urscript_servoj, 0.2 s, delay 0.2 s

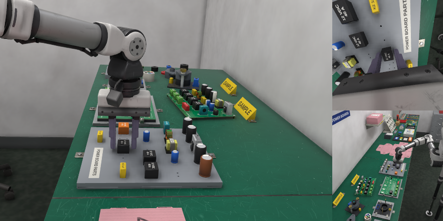R joints 81 100 -99 121 -86 77 -51, 625 -156 20, 0 0 -100, -100 1 0, 36. Torso joints 549. Base. Camera 620 -818 342, 14 93 -34, 99 -12 7
servoj([1.4181, 1.7516, -1.7362, 2.1126, -1.5003, 1.3370, -0.8942])
rq_move(172)
set_torso([0.549])
set_base([0.000, 0.000, 0.0000])

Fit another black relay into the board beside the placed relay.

servoj([1.4187, 1.7504, -1.7386, 2.1123, -1.5026, 1.3357, -0.8946])
rq_move(255)
set_base([0.000, 0.000, -0.0001])
